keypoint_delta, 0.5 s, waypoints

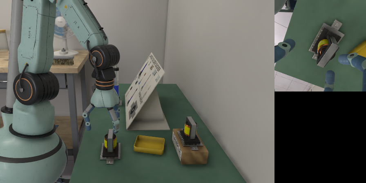R -102 398 699, -1 100 -1, 100 1 4, 77, tips 0 -58 146, 21 35 143, -21 36 142. Base. Camera 501, 1 35 94, 100 -3 0

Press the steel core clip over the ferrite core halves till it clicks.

R499440500480501501524499499t500500500i529495504m471494504 B500500500
